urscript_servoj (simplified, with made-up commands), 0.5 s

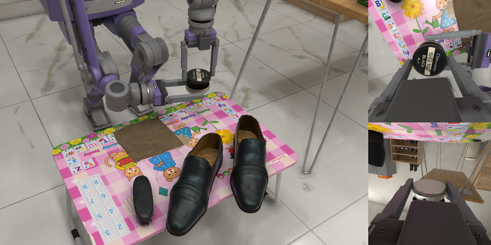R joints -3 75 156 90 71 77, 499 85 384, 26 96 -7, -97 26 0, 70. L joints -9 37 127 -2 76 -6, 499 93 434, 0 0 -100, -26 -97 0, 76. Torso joints 19. Camera 1243 -422 979, -66 41 -63, 52 85 1
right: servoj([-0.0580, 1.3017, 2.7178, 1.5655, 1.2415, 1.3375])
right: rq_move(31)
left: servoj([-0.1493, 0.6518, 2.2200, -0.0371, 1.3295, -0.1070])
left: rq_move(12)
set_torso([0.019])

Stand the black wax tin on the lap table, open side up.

right: servoj([-0.0683, 1.2485, 2.7083, 1.4282, 1.2038, 1.3866])
right: rq_move(64)
left: servoj([-0.0192, 0.6892, 2.2324, -0.0023, 1.3254, -0.2329])
left: rq_move(54)
